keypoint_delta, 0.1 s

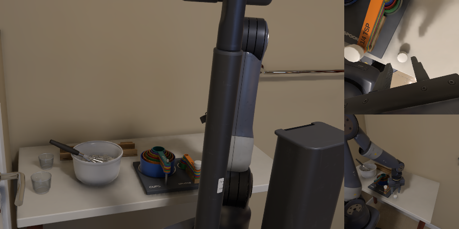R 202 583 1133, -1 100 -2, 44 2 90, 42. Base. Camera 1491, 2 35 94, 100 -7 0

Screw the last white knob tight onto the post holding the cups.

R500514499501501507500500498 B500500500
